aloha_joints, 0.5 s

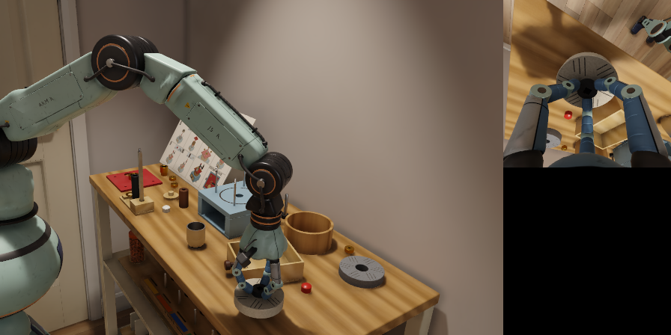R joints 51 48 75 7 54 -145, 367 -477 77, 0 1 -100, 2 100 1, 25, tips 0 -21 146, 18 10 146, -17 10 146. Torso joints 283. Base. Camera -110 -1091 641, 54 76 -36, 82 -56 5
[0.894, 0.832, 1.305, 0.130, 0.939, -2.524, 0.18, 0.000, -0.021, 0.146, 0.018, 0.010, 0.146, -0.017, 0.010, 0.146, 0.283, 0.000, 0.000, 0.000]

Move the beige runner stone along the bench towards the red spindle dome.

[0.890, 0.853, 1.319, 0.132, 0.896, -2.523, 0.07, 0.000, 0.002, 0.134, -0.008, -0.007, 0.127, 0.010, -0.006, 0.127, 0.283, 0.000, 0.000, 0.000]
